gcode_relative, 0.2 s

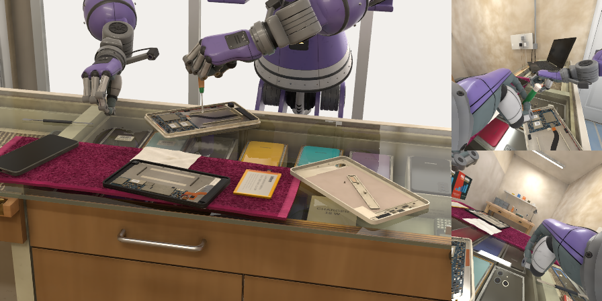R 690 -307 32, 55 15 -82, 83 -5 55, 0, tips 17 40 106, 19 53 108, 7 44 71, -10 41 63. L 639 -132 115, -27 -54 -80, -64 72 -27, 2, tips 18 -34 106, 18 -57 108, 6 -45 65, -10 -43 57. Camera 1964 187 538, -90 -18 -39, -20 98 2

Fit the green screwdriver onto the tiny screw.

T2 G91 G1 X-5.7 Y-16.5 Z2.2 A-2.4 B6.0 C3.6 S0.1
